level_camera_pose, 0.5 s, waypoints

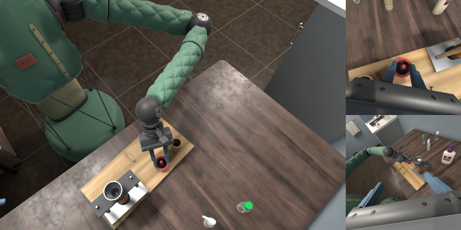R -395 515 115, 75 57 33, 29 17 -94, 110. L -44 815 234, 16 80 -57, -96 0 -28, 35. Camera 1614, 0 89 46, 100 0 0
R401629279575557533529517406110 L489704309516580443404500472035

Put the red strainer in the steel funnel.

L489704308516580443404500472008
